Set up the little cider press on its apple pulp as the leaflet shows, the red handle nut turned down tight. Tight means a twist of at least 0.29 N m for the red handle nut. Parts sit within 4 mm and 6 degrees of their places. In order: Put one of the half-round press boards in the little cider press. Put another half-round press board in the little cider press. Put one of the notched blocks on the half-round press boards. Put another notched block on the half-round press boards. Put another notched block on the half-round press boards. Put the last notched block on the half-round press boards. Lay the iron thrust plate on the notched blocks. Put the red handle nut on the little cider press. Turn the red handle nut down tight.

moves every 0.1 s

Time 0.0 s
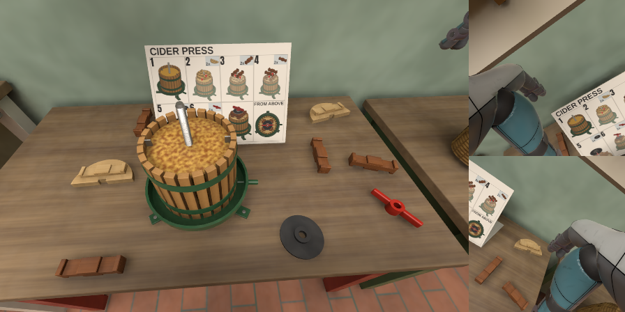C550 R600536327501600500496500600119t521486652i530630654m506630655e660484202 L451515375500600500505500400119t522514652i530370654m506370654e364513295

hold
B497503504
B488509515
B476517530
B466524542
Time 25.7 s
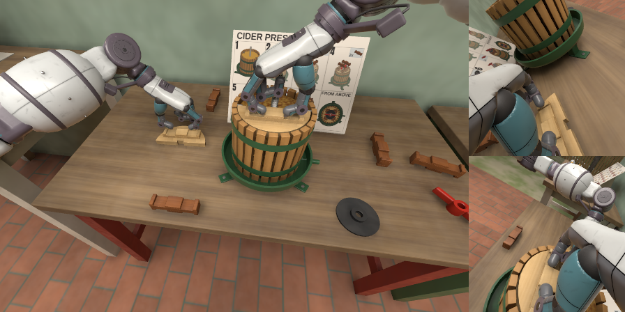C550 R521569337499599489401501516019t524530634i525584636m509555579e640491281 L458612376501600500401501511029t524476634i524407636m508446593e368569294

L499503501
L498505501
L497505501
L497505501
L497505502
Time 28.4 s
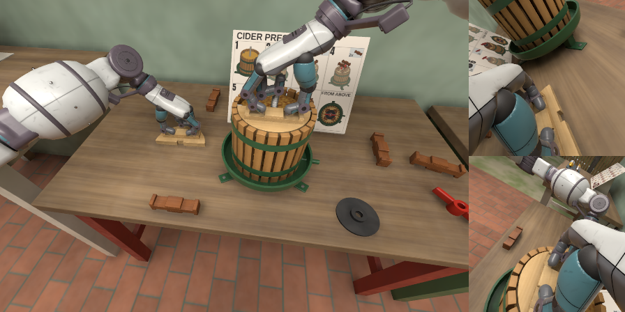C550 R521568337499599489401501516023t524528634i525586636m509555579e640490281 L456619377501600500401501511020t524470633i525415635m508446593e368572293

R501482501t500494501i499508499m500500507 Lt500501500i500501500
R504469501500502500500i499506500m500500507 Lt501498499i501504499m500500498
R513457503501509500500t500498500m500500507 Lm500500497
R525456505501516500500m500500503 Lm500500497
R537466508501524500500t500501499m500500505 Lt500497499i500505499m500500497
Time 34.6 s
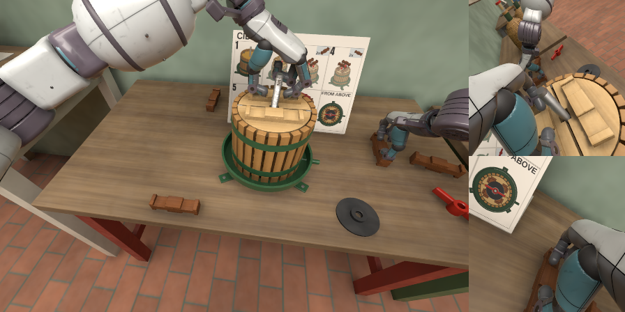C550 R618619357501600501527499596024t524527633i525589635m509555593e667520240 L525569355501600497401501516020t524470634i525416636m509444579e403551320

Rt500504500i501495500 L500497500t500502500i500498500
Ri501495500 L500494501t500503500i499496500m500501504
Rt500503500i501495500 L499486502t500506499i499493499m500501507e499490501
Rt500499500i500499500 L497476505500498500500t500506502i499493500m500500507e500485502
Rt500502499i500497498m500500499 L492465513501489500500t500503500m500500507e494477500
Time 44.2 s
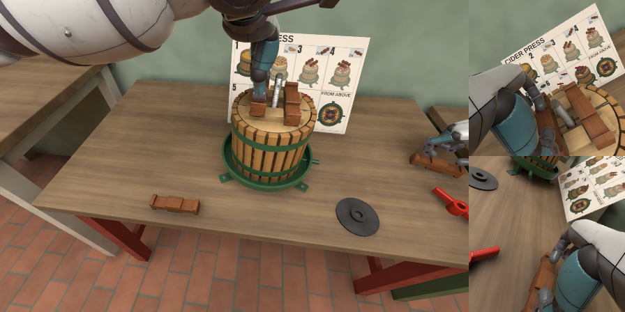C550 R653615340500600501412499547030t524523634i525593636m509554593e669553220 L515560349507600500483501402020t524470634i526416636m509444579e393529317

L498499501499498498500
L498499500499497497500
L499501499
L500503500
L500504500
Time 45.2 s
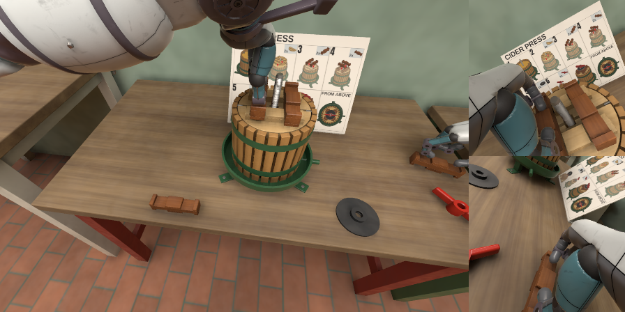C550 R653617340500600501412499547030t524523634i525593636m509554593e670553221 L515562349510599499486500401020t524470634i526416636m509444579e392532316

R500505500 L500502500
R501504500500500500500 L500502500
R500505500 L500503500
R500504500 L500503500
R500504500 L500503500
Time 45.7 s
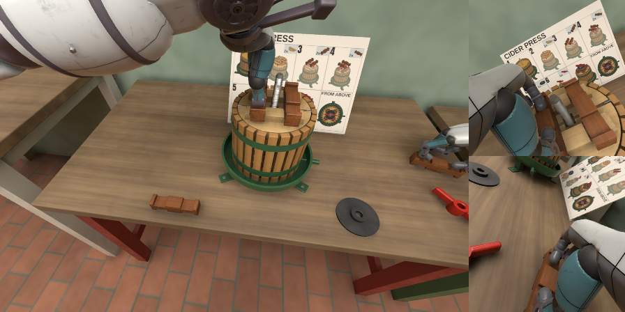C550 R653619341499600501412499547030t524523634i525593636m509554593e670553222 L514563349510599499486500401020t524470634i526416636m509444579e392533316

R500504500 L501504500
hold
L501503500
Rt501500500
hold
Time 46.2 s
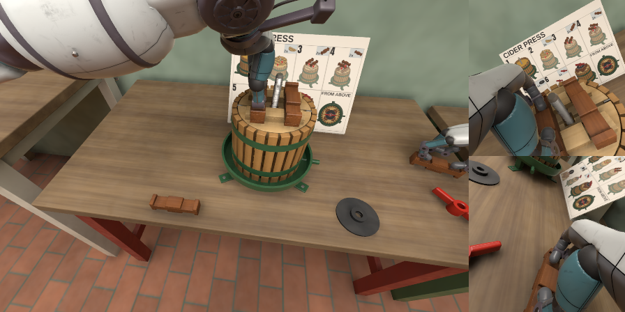C550 R653619341500600501412499547029t524524634i525593636m509554593e670552222 L514564349510599499486500401020t524470634i526416636m509444579e392533316

Rt500502499i500498499 Lt501491497i501509497m500500499
R501501500t500504499i500495499 L501499500t500499500i500502500m500500499
Rt500504499 L501498500t500501500i500499500m500500501
Rt500504500i500495500 L500498500m500500501
Rt500504500i501495500 L500498500t500502500i500498500
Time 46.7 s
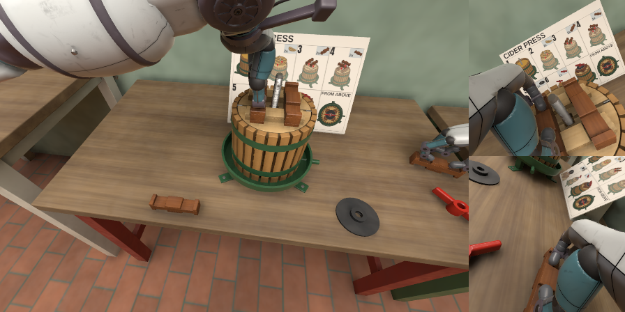C550 R653619341500600501412499547022t524528633i525587635m509554593e669552222 L515564349510599499486500401021t524471634i526415636m509444580e392533316

Ri500495500 L500497500t500503500i499496500m500501504
Rt500503500i500501500 L499493500500501500500t500506500i499493499m500500507
Rt500499500i500499500 L497484498500502500500t500505501i499493500m500500507
Rt501502499i501496499m500500498 L494480495500506500500t500503500m500500507e489488494
Rm500500497 L488482491501515501500m500501506
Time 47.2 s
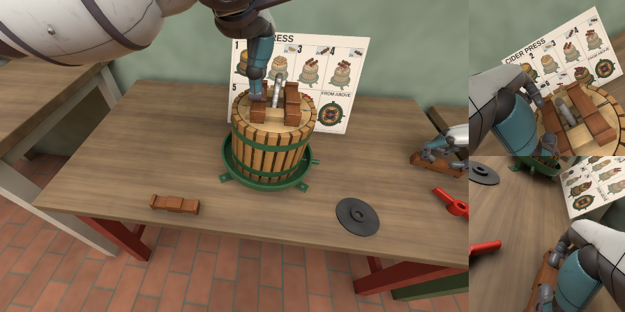C550 R653619341499600501412499547020t524529633i526584635m509554592e669552222 L513557347510599498479500402031t524477634i525407636m509445589e390530315

Rt500503499m500500497 L481489487501523501500
R499499499i500496499m500500497 L474497482500527501500
R499497500 L469506478500529501500m500500501
R500496500i500495499 L465514474501530501500
R500490500 L461520472501531501500e453521458
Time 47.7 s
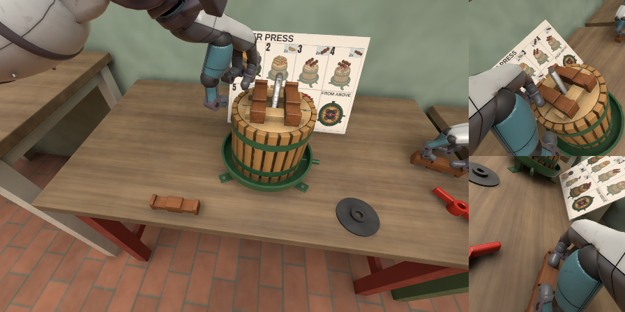C550 R653618340499600501412499547019t524530634i525584636m509554588e669553221 L498559337505600497435501424030t524477634i525407636m509445593e370535302

R498481500t500505498i501493498m500500498 L459527471501531501500e454522454
R492469501 L458533470500530501500e457523452
R480458503499498500500t500506498i501492497m500500498 L459538470500529501500
R469452505499496500500 L461542472500528501500
R460451506499496500500t500508497i501491496m500500498 L463545474501528500500
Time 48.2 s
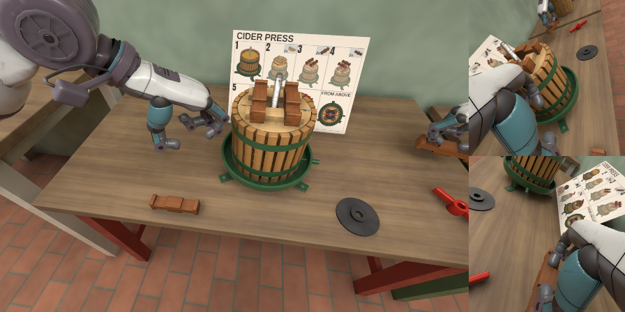C550 R646602342499600501410499544019t524530634i525584636m509554586e670548222 L478575324502600498407501462030t524477634i525407636m509445593e349547279

R455455506498496501500 L466549476501528500500
R452459506498496501500t501509497i502490496 L470552478501528500500e485517468
R450461507499496501500e496442518 L474555481500526501500e490516476
R448464507499496501500t501510496i502489495m500501498 L479557485500522501500e494518482
R446466507499496501500 L485554490500516500500e497517487
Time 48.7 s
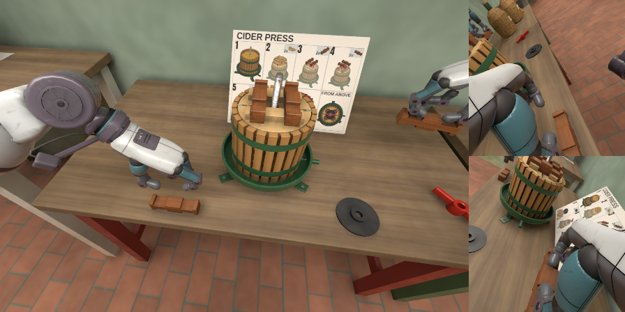C550 R618579346499600498407500537019t524530634i526584636m509555583e669521231 L463604313502600500401502511030t524477634i525407636m509445593e341556264

R445467507500496501500t501511496i502488495 L491545494500508500500
R444469507500497502500 L496530497
R443470507500497502500t500513495i502487494m500500498 L499514499
R443471507499497501500 L500504500
R442473507499496501500
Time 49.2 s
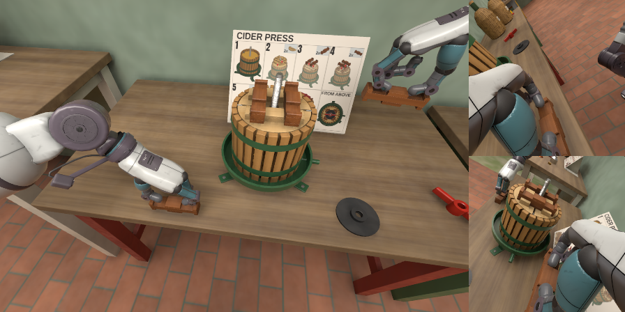C550 R589563350499600496405501532019t524530634i526584636m509555581e661498244 L461615312501600500401501515030t524477634i525407636m509445593e340561261

R441474507500496502500t501514495i503485494m500500499
R440476506500497502500
R440478506500497501500t501515494m500501498e472467528
R439480506499496501500e473476531
R438482506499496501500e474485533
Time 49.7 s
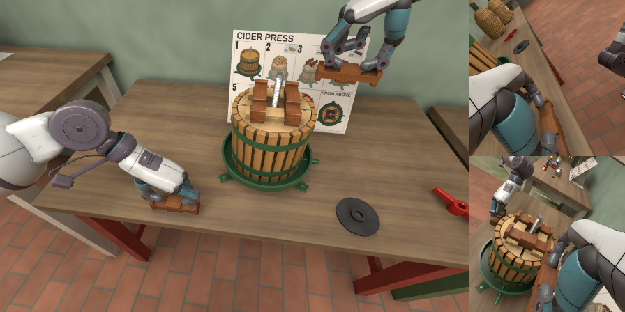C550 R558552353499600495403500525020t524530634i527584636m509556579e648481260 L461615312501600500401501515030t524477634i525407636m509445593e341561261

R438485506499496502500e477494534
R438490505500496502500e475496536
R439498503500495502500e476504538
R446507500499495501500e481513536
R463517498e490519527
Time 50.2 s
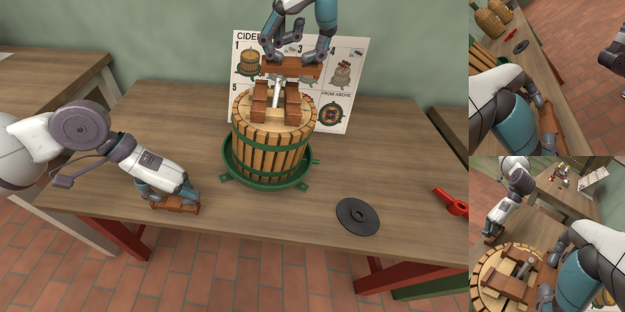C550 R528551355499600493402501517020t524530634i527584636m509556579e636480279 L461615312501600500401501515030t524477634i525407636m509445593e341561261

R480519497
R493512497501500502500
hold
hold
hold
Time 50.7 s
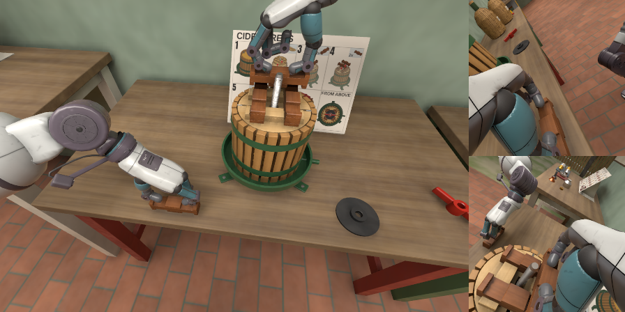C550 R525555354498600493401499517020t524530634i527584636m509556579e635483282 L461615312501600500401501515030t524477634i525407636m509445593e340561261

R500501502499500500500
R500502503498501500500
R500503503497502500500
R500505502
R500505501
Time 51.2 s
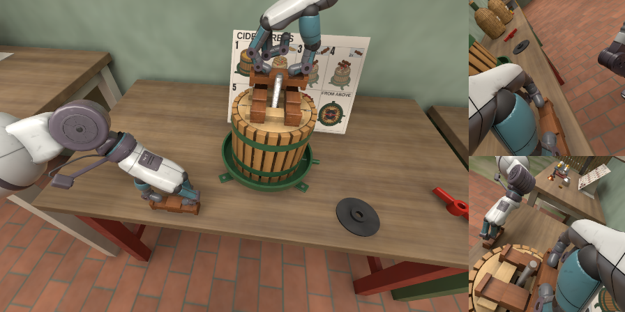C550 R525556355498599490402500519020t524530634i527584636m509556579e634484284 L461615312501600500401501515030t524477634i525407636m509445593e340561261

R500505500
R500504500
R500504500 L499502500
R500504500 L499504501
R500503500 L498505501
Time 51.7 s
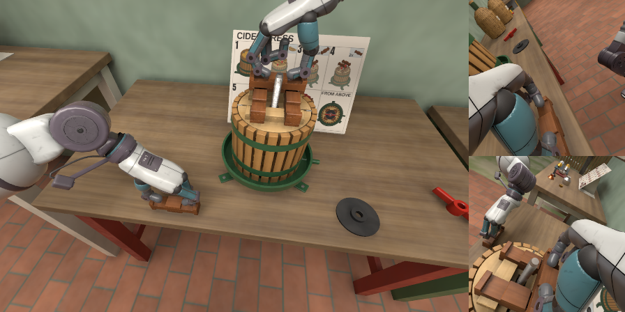C550 R525559355498599490402500519020t524530634i527584636m509556579e634485284 L461616313502600500401501515030t524477634i525407636m509445593e340561261

R500503500 L499505501500501501500
R500502500 L499505501
R500502500 L500505500
R500503500 L500505500
R500503500 L500504500
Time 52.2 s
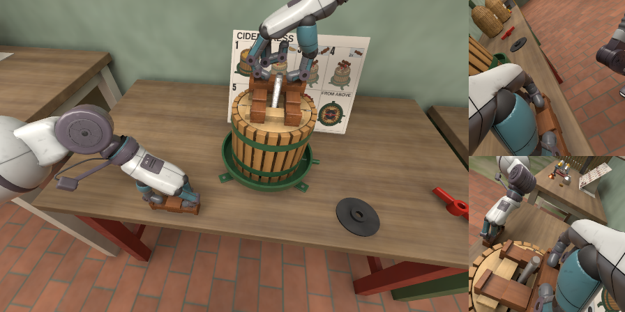C550 R525560355498599490402500519020t524530634i527584636m509556579e634485284 L460619313501600500401501516030t524477634i525407636m509445593e341562261

R500504500t502515494i501485493 L500504500
R500504500 L500503500
L500502500
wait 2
Rt501509497i501491497 Lt500497499i500503499
R500500501t500502500i500498500 Lt500495499i500505499
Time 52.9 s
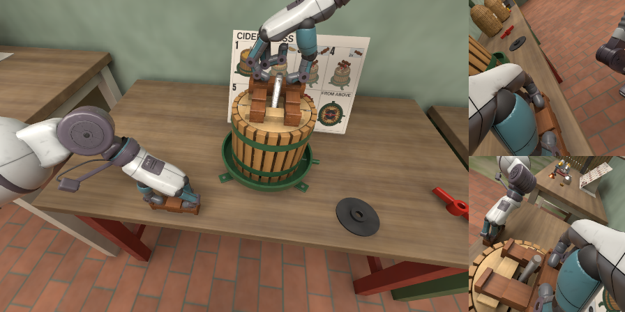C550 R525561355498599490402500519020t524530634i525584636m509556579e634485285 L460620313500600500401500516030t524476634i525407636m509445593e341562261

R500499501t500499500i500501500 L500500500
Lt500496500i501505500
R500497500t500498500i500502500 Lt500496500i501505500
R500494500t500497500i499504500m500499504 Li501505500
R501485499t500494499i499507499m500498508 Lt500497500i499500500
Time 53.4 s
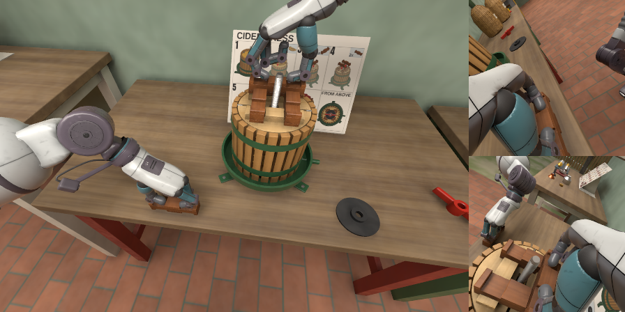C550 R525560355498599490402500519023t524528634i525586636m509556580e634485284 L460619313501600500401500516020t524470633i526415635m509445593e341562261

R503477497t500495501i499507500m500498509 Lt500500499i500502499
R512470489501499500500t500497500m500500508 Lt501495498i501507497m500500497
R523470479502497500500m500500506 Lt501490496i502512495m500501496
R534483468502495500500 L500499500t501488496i502513495m500500496
R541501462502495500500 L501498500t501487496i502515495m500500496
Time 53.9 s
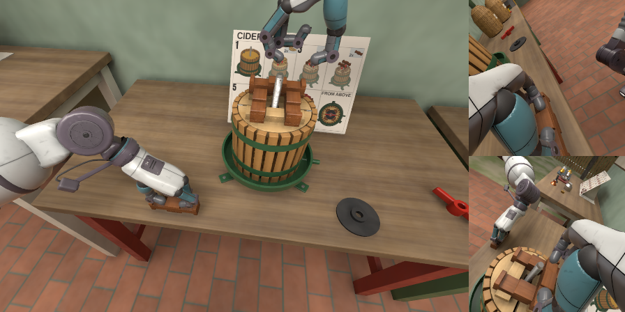C550 R533547347498600493401499515030t524523634i524593636m509554592e642485274 L460619313501600500401501516019t524470633i525415635m509446589e341562261

R543517461501496500500m500500501 L501496500m500500496
R541526463501496500500 L500493500t501486495m500500496
R538533464501496499500 L500484500m500500496
R536536465501496499500 L502473501
R535539467500497499500 L509459502499500500500m500500496e504488514
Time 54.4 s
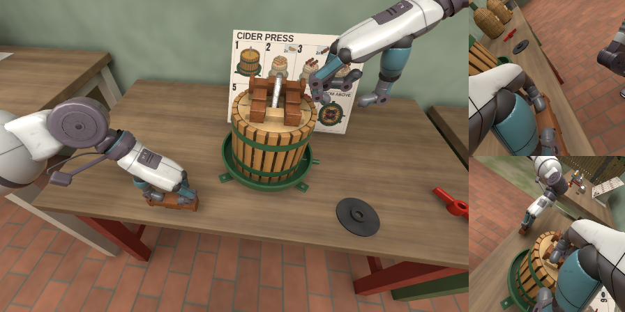C550 R553560328498600496400498508030t524523634i524593636m509554593e660503252 L461613313501600500401501516019t524470634i525416636m509446583e341560261

R534541469500497499500 L517448504e507483523
R532544471501497499500 L524443506
R530547472501497500500 L528444508498500500500m500499498
R527548474501497500500 L533447509
R526550476501497499500 L537449510498500500500e529483546
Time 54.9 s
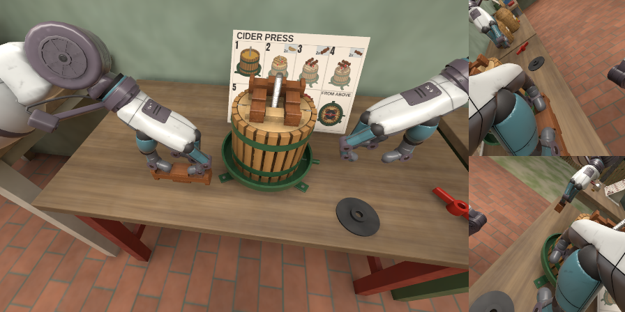C550 R568583312498600498400498503030t524523634i524593636m509554593e669528232 L473585316501600498401501516019t524470634i525416636m509445579e349553277

R523552479501497499500 L540452511498501501500e534480549
R520554481 L542454513e537479548
R515556485501498500500 L544457515499500500500e539480545
R511554488 L546458516499500500500e542478543
R507545493 L548463518498500500500e547479542
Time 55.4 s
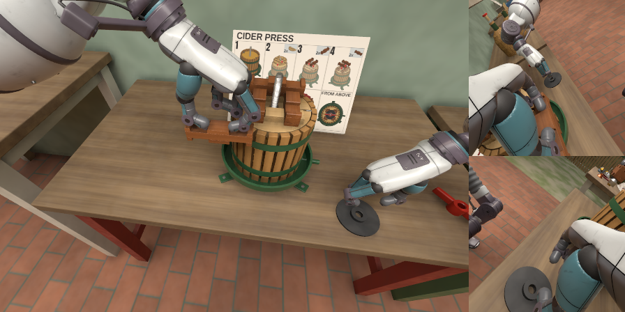C550 R577611303498600500400498499030t524523634i524593636m509554593e671543219 L496561322500600496401500516019t524470634i525416636m509445578e369542301

R504533497 L550468521e547480538
R501518499 L550478527499500499500e549484534
L547488531499500499500e547491529
L533504529e535501520
L518514524e519507510
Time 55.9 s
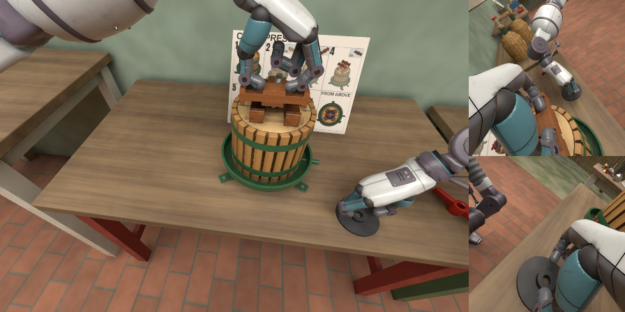C550 R578620302499600500400499499030t524523634i524593636m509554593e670543219 L519552334499600492401501517019t524470634i525416636m509445578e393536317

L506512514
L500504505
hold
hold
hold
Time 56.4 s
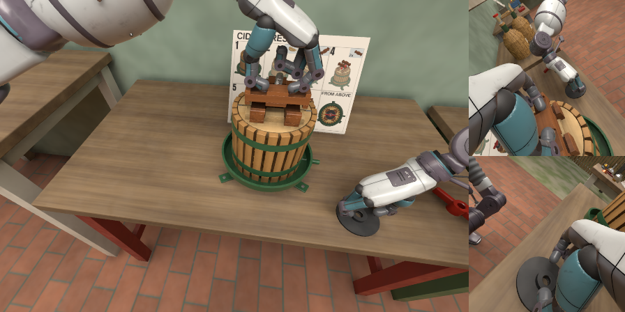C550 R578620302498600500400498499030t524523634i524593636m509554593e671543219 L521555338500600493401501517019t524470634i525416636m509445578e395537318

L501500499503500501500
L502500498505501502500
L502502497
L501504499
L500506500
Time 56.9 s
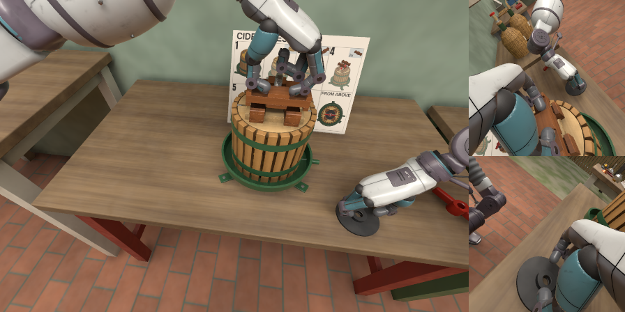C550 R578620302498600500400498499030t524523634i524593636m509554593e671543219 L522556338498600497402499517019t524470634i525416636m509445578e395536318

L499505500
R500501501 L500505500
R501502501500499500500 L500504500
R501503501 L500503500
R501504500500499499500 L500502500
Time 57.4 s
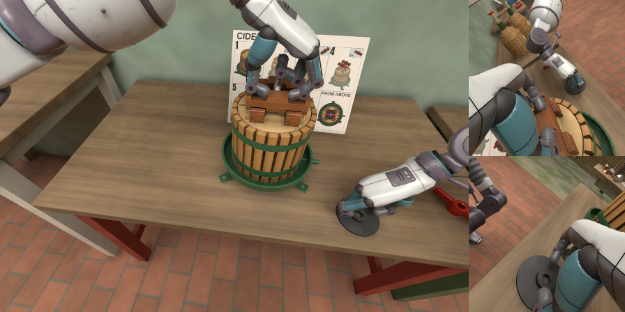C550 R578621303498600500400498498030t524523634i524593636m509554593e671543220 L522558338498600497402499517019t524470634i525416636m509445578e395538318

R500504500 L500502500
R500504500500500500500 L500503500
R500505500 L500503500
R500505500 L500503500
R500505500 L500505499
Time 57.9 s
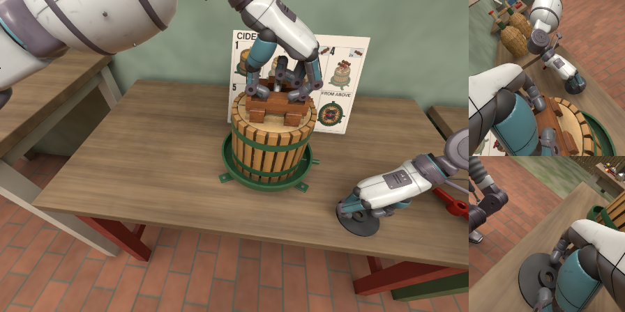C550 R578623303499600500400499498030t524523634i524593636m509554593e671542221 L522559338498600497402499517019t524470634i525416636m509445578e395539318

R500505500 L499506499
hold
L500501500
hold
hold
R500501500t500504499i501497499 L500500500t500493497i501507497
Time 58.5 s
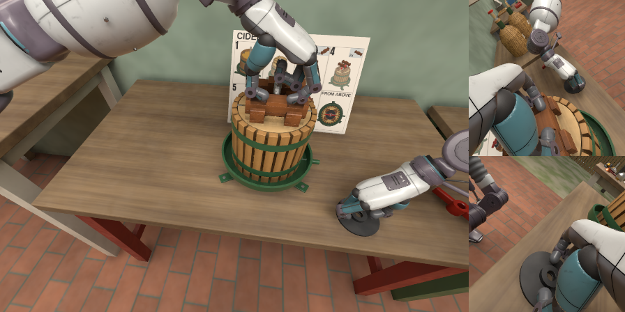C550 R578625303499600500400499498030t524523634i524593636m509554593e671542221 L522560338498600497402499517019t524470634i525416636m509445578e395539318

R500502500t500505499i501495499 L500499500t500500499i500501500
Lt500501500i500499500
Rt500503500i501495500 L500498500
Rt500504500i500495500 L500497500t500502500i500498500
Ri500496500 L500494500t500504500i499495500m500501506
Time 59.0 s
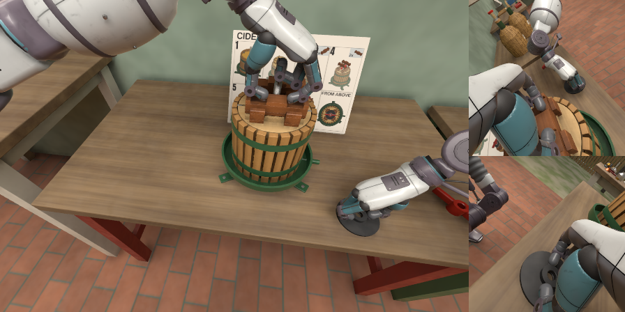C550 R578625303499600500400499498021t524529633i526586635m509554593e671541221 L522560337498600497402499517021t524471634i525415636m509445578e395539318

Rt500503500i500501500 L498485500t500506502i499492500m500502509e499488500
Rt500503500i500501500 L493474498500499500500t500504500m500502509
Rt500504498i501493498m500500499 L479464494501498500500m500500508
Rt501511496i502485495m500500496 L464460490501497500500
Rt502517493i504480491 L450463488500497500500m500499503e462483477
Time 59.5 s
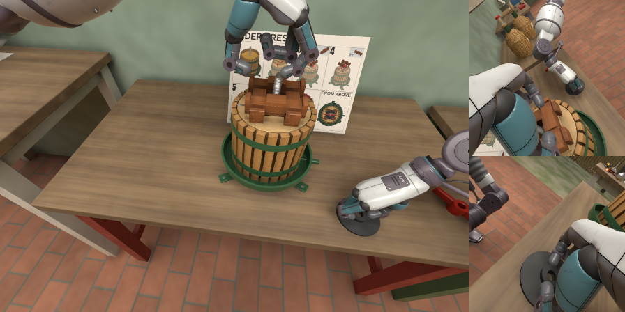C550 R578625303499600500400499498017t524532633i526584634m509554590e671541221 L511543335499600499401499514030t524477634i524407636m509446591e389532315

Ri504482492m500500496 L443470486500497500500m500499502e456488471
R500499500t502519493i504480492m500500496 L440478485500497500500e453495466
R500498500m500500496 L439482484500497500500e455499464
R500496500i502480491m500500496 L437488484500497500500e454501459
R500493500 L436494484500497500500e455503455
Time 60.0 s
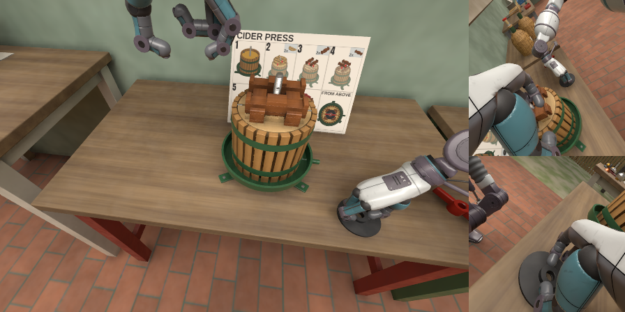C550 R578624302499600500400499498016t525532634i528583636m509554584e671542221 L479534328500600500400500509030t524477634i524407636m509445593e364529297

R499484501t501519491m500500496 L437503484500497500500e456508451
R498474501 L441512485499497500500e460510450
R496459502 L457521489499498501500e470513460
R494448505m500501498 L475524494499499501500e482512474
R490442509 L491517498
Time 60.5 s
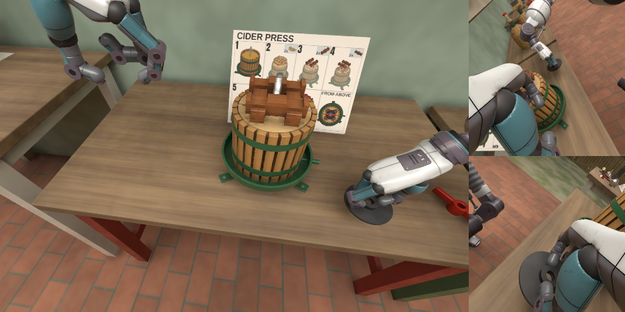C550 R577605304499600501400499498016t525532633i527583636m509555580e671543219 L457541323500600500400500505030t524477634i524407636m509445593e346534276

R486442512
R482443514 L500501500
R478445515
R475447517
R473449519
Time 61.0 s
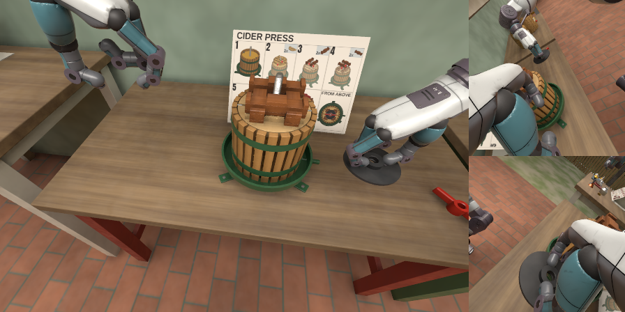C550 R568580311500600500400500498016t525532633i527583636m509555579e669526233 L457542323500600500400500505030t524477634i524407636m509445593e345535275

R470452522
R468453523e482453536
R466456524e479454535
R465458526e475455535
R463460528
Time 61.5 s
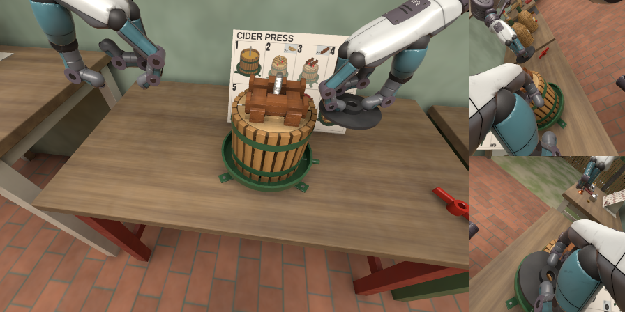C550 R550554325500600500400500498016t525532633i527583636m509555579e659500251 L457542323499600500400499505030t524477634i524407636m509445593e345535275

R460464528t502519492m500501499
R458468530
R457474531
R457485531
R461498528
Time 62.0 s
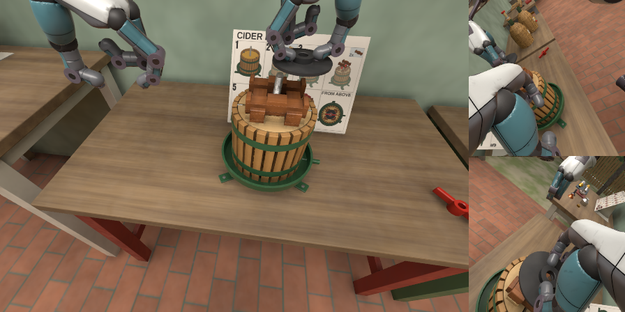C550 R530542340500600499400500498017t525532634i527583636m509556578e641481271 L457542322499600500400499505030t524477634i524407636m509445593e346535275

R473512520
R486519511
R497514504
R501505500
R501499499
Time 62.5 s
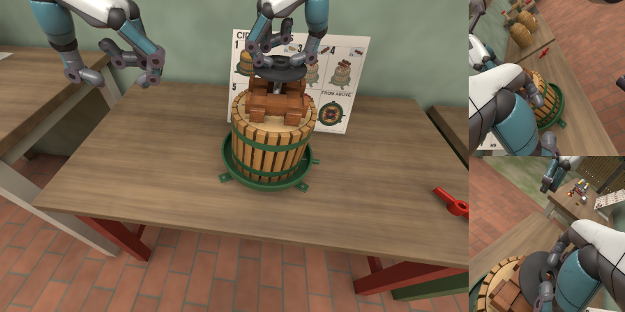C550 R522548346500600500400500498017t525532634i527583636m509556578e635480279 L457542322499600500400499505030t524477634i524407636m509445593e345535275

L499500500
hold
hold
R501500500
R502502500501500500500
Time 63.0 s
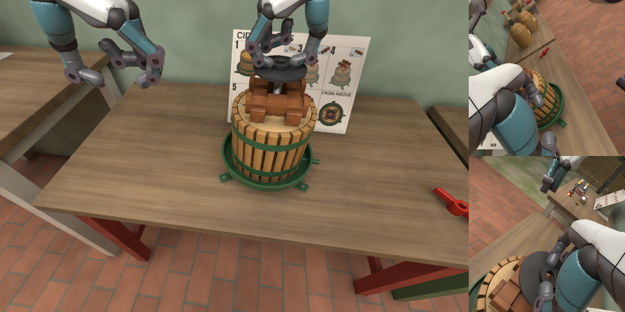C550 R523548345500600500400500498017t525532634i527583636m509556578e635480279 L457542323500600500400500505030t524477634i524407636m509445593e345535275

R502504500502500500500
R502504501
R501503500
R501503500500500499500
R500503500t503519492
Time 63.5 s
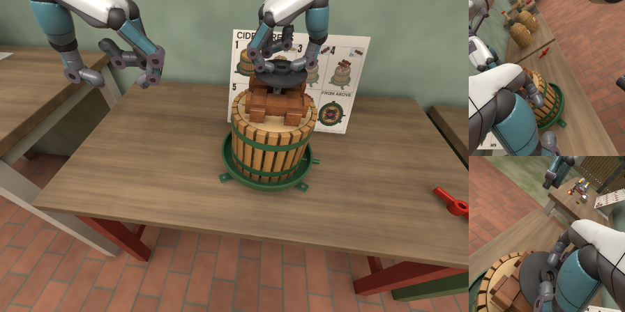C550 R523550346500600502400500498017t525532634i527583636m509556578e636481279 L457542323500600500400500505030t524477634i524407636m509445593e345535275

R500503500
R500504500
R500504499
R500505499
R500505500
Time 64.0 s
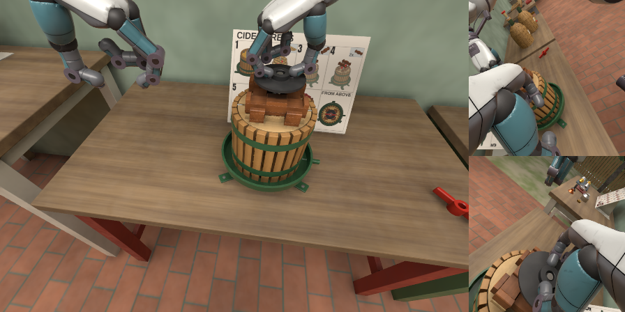C550 R523553346500600502400500498017t526532634i527583636m509556578e636482279 L457542323500600500400500505030t524477634i524407636m509445593e345535275

R500505500
R500505500
R500505500
R500505500
R500505500
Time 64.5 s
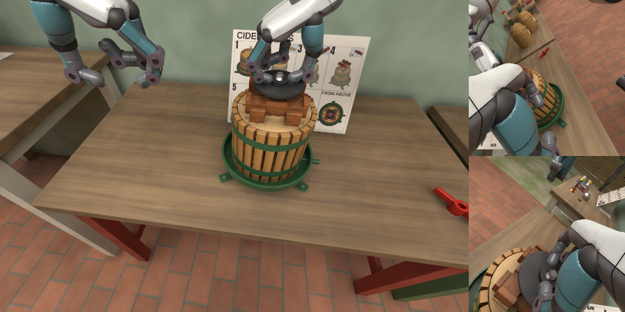C550 R523556346501600502400501498017t526532634i527583636m509556578e636483280 L457542323500600500400500505030t524477634i524407636m509445593e345535275

R500504500
R500504500
R500504499
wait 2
R500501500
hold
